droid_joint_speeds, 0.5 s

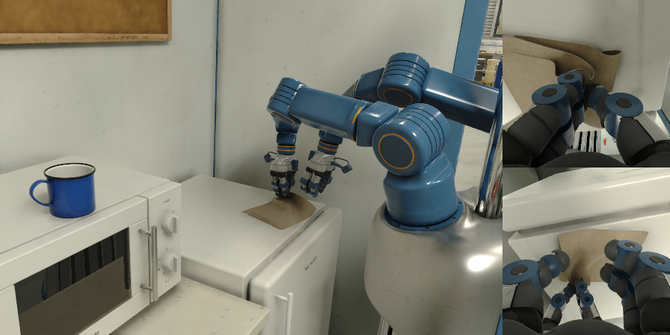R joints -69 89 -62 85 -106 -57 47, 467 160 956, 6 16 -99, -55 83 10, 33, tips 0 -29 116, 15 27 118, -15 27 117. L joints 26 74 41 63 113 -73 -31, 579 220 911, -12 2 -99, 53 -84 -9, 0, tips 0 8 117, 15 -9 120, -16 -9 120. Torso joints 286. Camera -715 722 1426, 91 -27 -31, -27 -96 5

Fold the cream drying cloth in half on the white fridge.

[0.08, 0.07, 0.03, -0.09, 0.05, 0.06, 0.01, 0.62, 0.000, -0.010, -0.001, 0.001, 0.010, -0.001, 0.000, 0.010, -0.001, -0.04, 0.07, -0.01, -0.11, 0.00, -0.04, -0.08, 0.74, 0.000, 0.064, 0.013, 0.000, -0.054, 0.004, 0.001, -0.054, 0.005, 0.000]
